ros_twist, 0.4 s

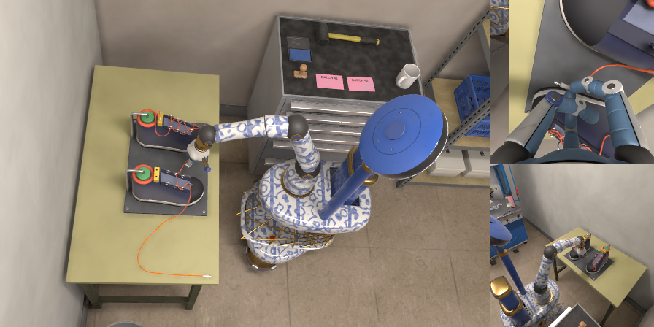R 551 12 92, 16 -5 -99, 98 -6 17, 14, tips 0 28 101, 8 1 135, -8 1 135. Base. Camera 627 930 1962, -14 -44 -89, -99 -2 17

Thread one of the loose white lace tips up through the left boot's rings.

twist: {linear: {x: 0.057, y: 0.018, z: 0.177}, angular: {x: 0.12, y: -0.43, z: -1.64}}
gripper: {position: 0.000}
thumb: {thumb_x: 0.000, thumb_y: 0.000, thumb_z: 0.000}
index: {index_x: 0.000, index_y: 0.000, index_z: 0.000}
middle: {middle_x: 0.000, middle_y: 0.000, middle_z: 0.000}
cmd_vel: {linear: {x: 0.000, y: 0.000}, angular: {z: 0.000}}
